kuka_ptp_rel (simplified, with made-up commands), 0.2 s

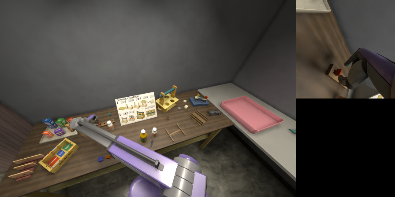R joints -43 79 311 -48 -74 47, 723 446 71, -1 -50 -87, 100 -3 1, 18, tips 15 22 122, 15 73 123, 7 36 86, -8 31 78, -18 32 71. Torso joints 691. Base. Camera 35 147 897, 70 -23 -67, -31 -95 0

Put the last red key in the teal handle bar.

PTP_REL {A1 0.26, A2 -0.99, A3 -0.6, A4 -0.47, A5 0.39, A6 0.91}
GRIP(16.0)
SET_thumb({thumb_x -1.1, thumb_y 1.0, thumb_z 1.0})
SET_index({index_x 0.0, index_y -2.6, index_z 0.3})
